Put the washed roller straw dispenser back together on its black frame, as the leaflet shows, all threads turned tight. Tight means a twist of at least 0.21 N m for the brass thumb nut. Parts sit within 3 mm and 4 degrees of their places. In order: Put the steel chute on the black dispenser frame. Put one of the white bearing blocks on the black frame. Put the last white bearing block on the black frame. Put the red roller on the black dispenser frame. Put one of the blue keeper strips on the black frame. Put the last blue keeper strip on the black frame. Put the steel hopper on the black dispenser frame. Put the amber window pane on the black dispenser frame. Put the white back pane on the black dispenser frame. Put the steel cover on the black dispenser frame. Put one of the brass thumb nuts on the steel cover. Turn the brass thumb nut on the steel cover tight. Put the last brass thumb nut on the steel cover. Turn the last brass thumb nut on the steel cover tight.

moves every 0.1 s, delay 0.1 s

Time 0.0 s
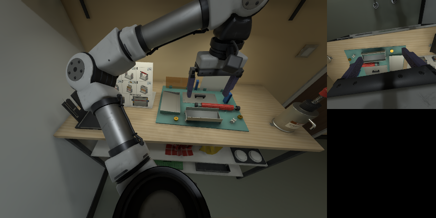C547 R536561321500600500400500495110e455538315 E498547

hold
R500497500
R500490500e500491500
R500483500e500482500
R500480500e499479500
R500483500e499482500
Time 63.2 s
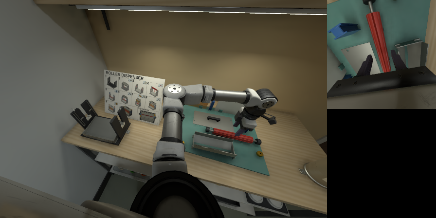C546 R601632335501600500471500404053e511573338 E514546

R500512501500499500500
R500519501
R500523500
R500524500
R500522500
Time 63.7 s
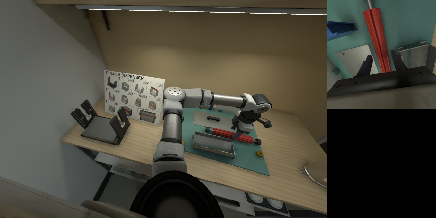C546 R601642335501600500472500404053e511578338 E514546

R500517500
R500512500
R500506500
hold
hold
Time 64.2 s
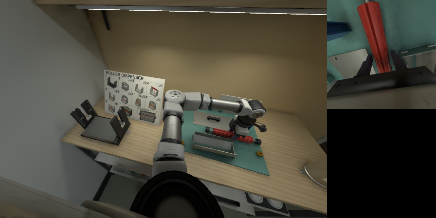C546 R601647335501600500472500404053e512581338 E514546

R500500500500500500460
R500500500500500500460
R500500500500500500460
R500500500500500500460
R500500501500500500461
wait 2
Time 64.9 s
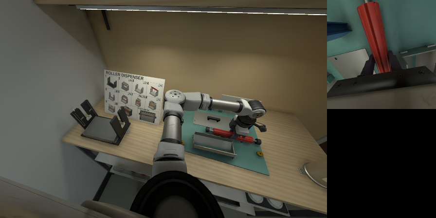C546 R601647335501600499472500404038e512581338 E514546

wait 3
R500495501
R500489501
R500481500
R500477499
R500480499
R500487500
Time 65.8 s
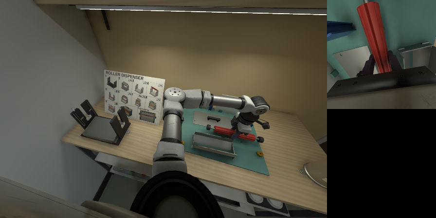C546 R601639335501600500472500404038e511576338 E514546

R500494500
hold
hold
R499493500
R497485500
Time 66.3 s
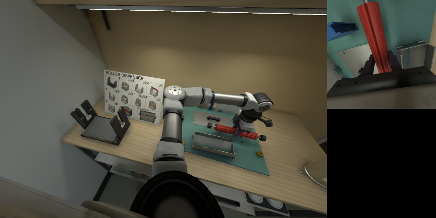C546 R601636335501600500472500404038e511575338 E514546

R488474501
R477468502
R461472504
R448479505e451495497
R441483506e443498493
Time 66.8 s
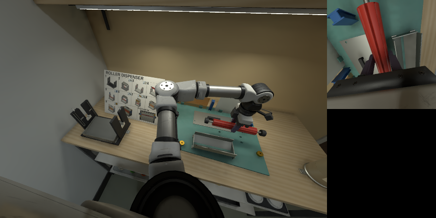C546 R585623337501600500472500404038e495569337 E514546

R440485506499499501500e441494488
R440486506e442495484
R440485505
R440485505500499500500
R439485506
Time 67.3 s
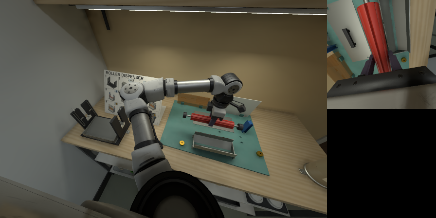C546 R552615339501600500473500404038e464567327 E514546

R439485506
R440484506e452485462
R440484506e456483459
R439485506500499501500e460492459
R439485506e464487455
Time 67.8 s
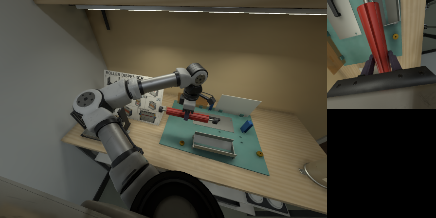C546 R523608342501600500473500404038e439562307 E514546

R440485506e469484454
R441484506500499500500e474491457
R441485506e479486456
R440486506e483486458
R439487505500499501500e485496464
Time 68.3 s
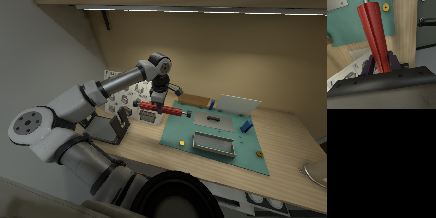C546 R487599345501600500475500403038e425555282 E514546

R439490506e487503469
R439494506500499500500e492492469
R439496506e495490472
R439496506500499501500e495498479
R438497506e495505485
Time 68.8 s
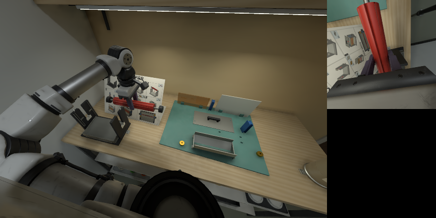C546 R457596348501600500476501403038e420554267 E514546

R439497506e496505489
R439497506500499500500e498503493
R439497506
R442501506
R449506506
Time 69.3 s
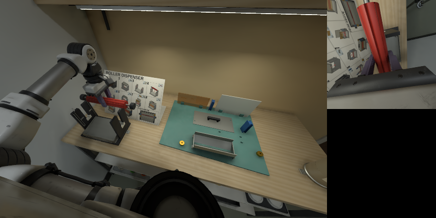C546 R421595351501600500477501403038e419556264 E514546

R464517504
R479525503
R491522502
R498514501
R501507500
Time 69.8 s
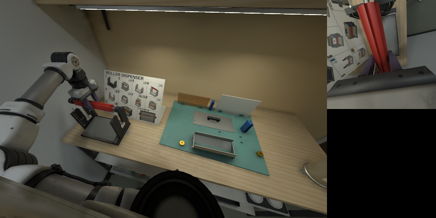C546 R410605352500600500477500403038e418562264 E514546

R500503500
hold
hold
hold
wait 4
R501505500
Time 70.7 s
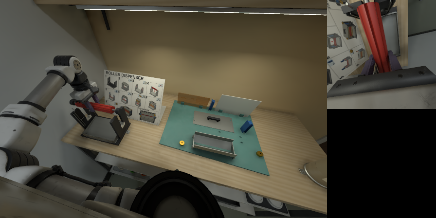C546 R409606352500600501477501403038e418562264 E514546

R501512500
R501523500
R501531500
R500537500
R500538499
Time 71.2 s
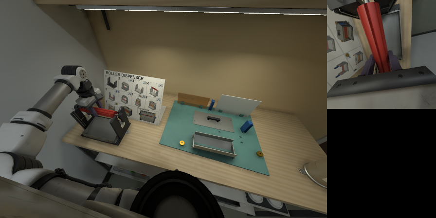C546 R410622352500600501477501403038e417569263 E514546

R500534499
R500528500
R500521500
R501515500
R500511500
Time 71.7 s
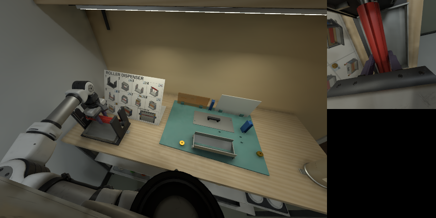C546 R410634352500600501477501403038e416576263 E514546

R500508500
R500504500
hold
hold
R500501500500500500514
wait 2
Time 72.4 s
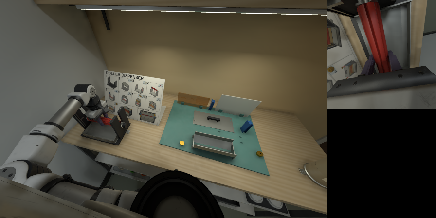C546 R410636352500600501477501403042e416577263 E514546

hold
hold
hold
R500496500
R500490500
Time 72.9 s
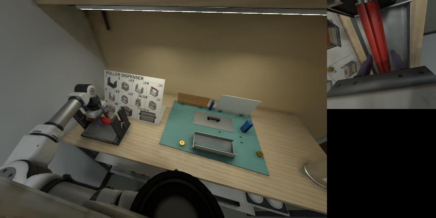C546 R410636352500600501477501403052e416577262 E514546

R501480500
R502470501
R507463502500501500500
R515459504500502500500
R526459506500504500500
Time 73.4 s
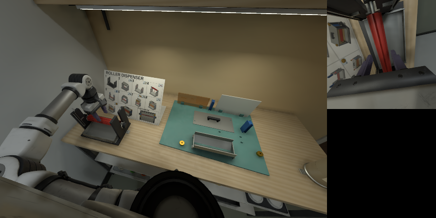C546 R413619353500600501475501403052e417568264 E514546

R537460508500506500500
R541463509499508500500
R540467509499508500500
R536476508500508500500
R534486507500508499500
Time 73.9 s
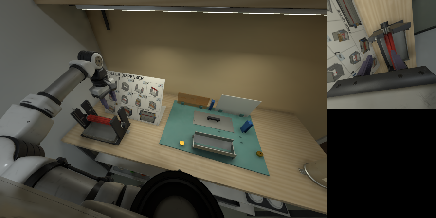C546 R434601358499600501462500407052e420558270 E514546

R539494508500509499496
R549499510500512500500
R557500512500516500493
R559501512500517500500
R560501511500518500497
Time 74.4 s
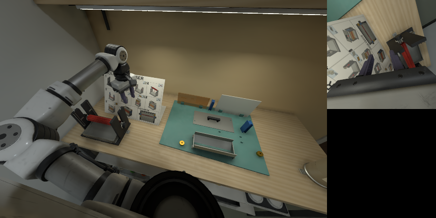C546 R464600364499600500438500421042e425557283 E514546

R560501511500519499500
R561501512500519499500
R561502512500520500500
R561502512500520500495
R560501512500520500500
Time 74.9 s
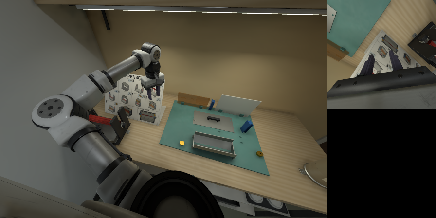C546 R497600370500600500414500450037e437557302 E514546

R560500512500520499497
R560501513500521499500
R560501513500520500497
R560501514501519500500
R560501514501519500500
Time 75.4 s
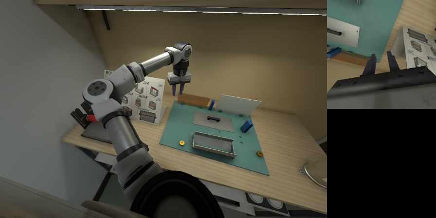C546 R526601377500600500402500482031e458557321 E514546

R560501515500519499500
R560502516500518499500
R559502517501517500500
R559501517501516500500
R559501518501515500500
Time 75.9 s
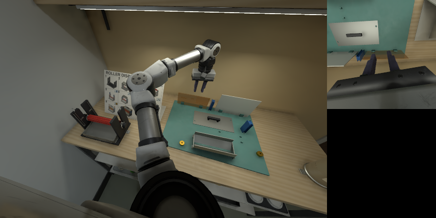C546 R559601386500600500401500515031e488558334 E514546

R558502520501513500500
R557503520500512499500
R548511518500509499500
R536524514501506500500
R521533510502503500500
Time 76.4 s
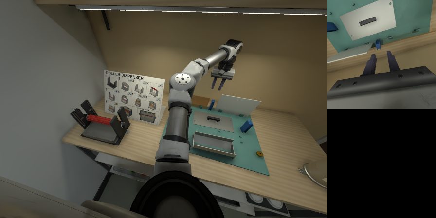C546 R587608397500600500406500535031e522562335 E514546

R509537506
R501532503
R499523501500500500500
R499512500
hold
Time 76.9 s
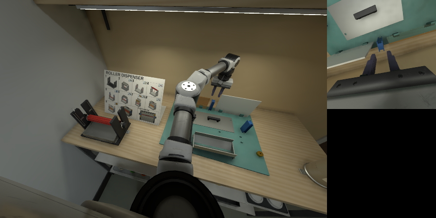C546 R588621397500600501407500536031e523569336 E514546

hold
R500500500
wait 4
R500505500
R500511501500500499500
R500518501
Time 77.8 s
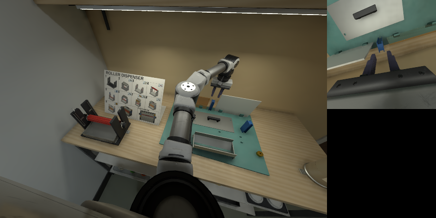C546 R588622398500600501407500536031e523570336 E514546

R499521500
R500518500
R500511500
R500505500
hold
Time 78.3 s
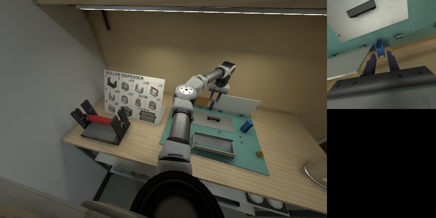C546 R588631397501600501407501536031e522574336 E514546

hold
R500500500500501500469
hold
R500500500500500500500
hold
hold
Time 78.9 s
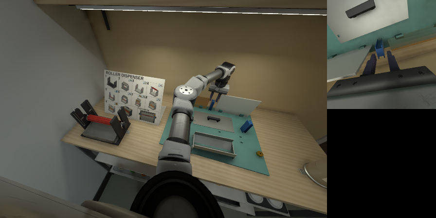C546 R588631398501600501407501536020e522574336 E514546

hold
hold
hold
R500495500
R500489500
R500482500
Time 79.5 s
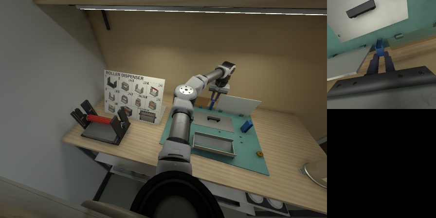C546 R588628398501600501407501536017e522573336 E514546

R500479500
R500482500
R500488499
R500494499
R500498500
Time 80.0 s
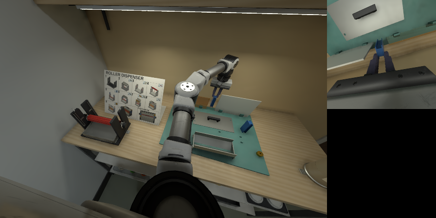C546 R588621398501600501407500536017e523569336 E514546

hold
hold
R500493500
R500484500
R500468500
R498457499
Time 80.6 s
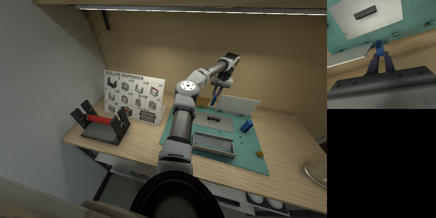C546 R588614398501600501407501536017e524565335 E514546

R491454495500497500500
R480460490500494500500
R464473484500490500500
R451486478499485500500
R444493476499481500500
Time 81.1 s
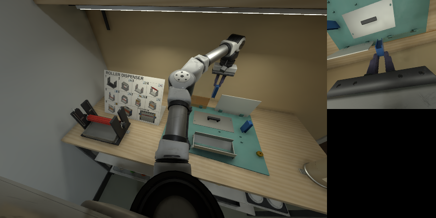C546 R577596392501600502403500525017e505556335 E514546

R442496476499478500500
R441496477499476500500
R440496478499474500500
R439496480499472500500
R439497481499471500500
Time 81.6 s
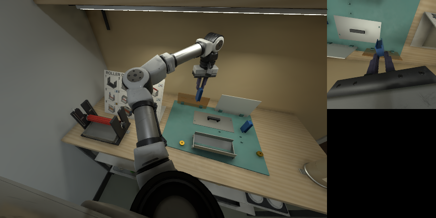C546 R545594379501600502402501481017e470552327 E514546

R439497482499469500500
R438497484499468500500
R438496485499467500500
R438496486499467500500
R438496487499466500500
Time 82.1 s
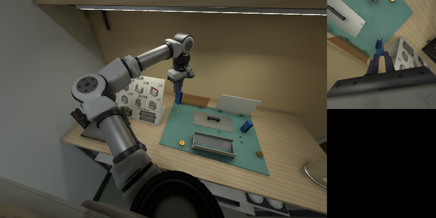C546 R512592370500600501429501430017e445550308 E514546

R437496489499466500500
R437495490500466500500
R438494490500466500500
R438492491499466501500
R438491492499466501500
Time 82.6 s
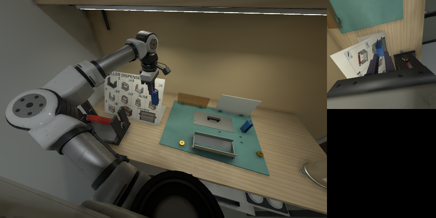C546 R475589363500600500492500400017e430547287 E514546

R438490494500466500500
R438489494500467500500
R438490494500468501500
R438491495500469501500
R438492496500470500500
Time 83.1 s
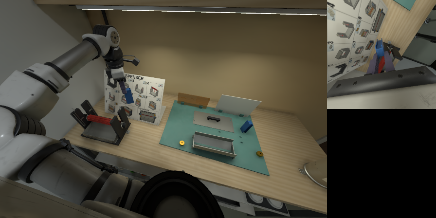C546 R444584360500600500547500412017e426544273 E514546

R438494496500471500500
R437496496500473501500
R437497497500474501500
R438497497500476501500
R438497498500478501500
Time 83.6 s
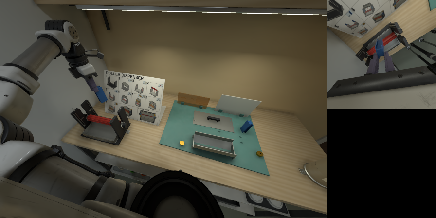C546 R410581357500600500585500447017e425544272 E514546

R440498498501481501500
R445501498500484501500
R458511499500489501500
R473520501500493501500
R487519501
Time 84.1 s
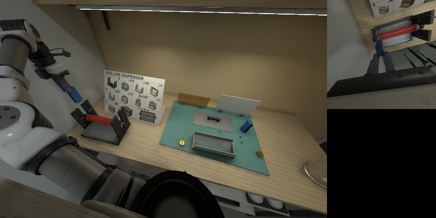C546 R382583356500600500597500475017e427548282 E514546

R496513501
R499507500
R500504500
hold
R500501501
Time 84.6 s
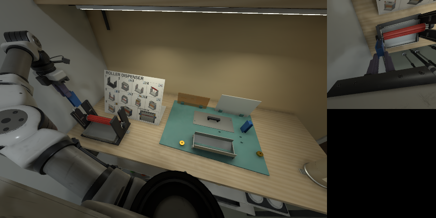C546 R380588356499600500597501476017e426550281 E514546

hold
hold
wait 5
R500501499
R500502499
R500504500
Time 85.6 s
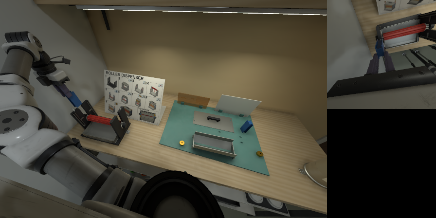C546 R379589356499600500597501476017e426551281 E514546

R501504500
R500504500
R500504500
R500505500
R500504500
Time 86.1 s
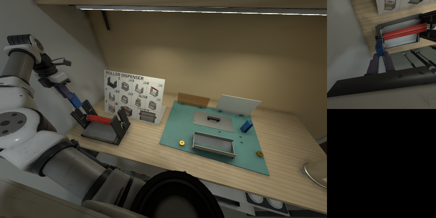C546 R380591356499600500597501476017e425552280 E514546

R500503500
hold
hold
hold
R500506500
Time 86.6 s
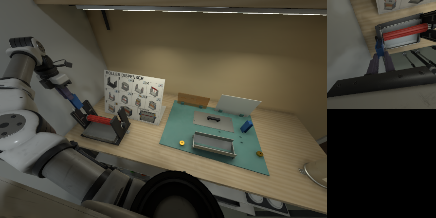C546 R380592356499600500597501476017e425552280 E514546

R500514500
R500526500
R500534500
R500535500
R500530500
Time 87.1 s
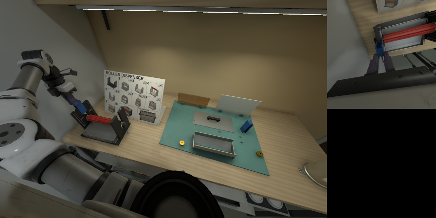C546 R380606356499600500597501476017e422558277 E514546

R500521500
R500513500
R500506500
hold
hold
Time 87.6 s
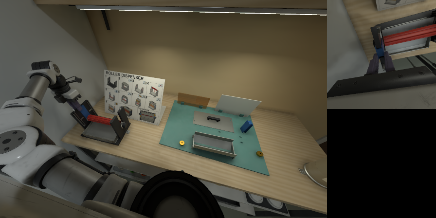C546 R380612356499600501597501476017e421561276 E514546

R500501500500500500513
hold
hold
hold
hold
hold
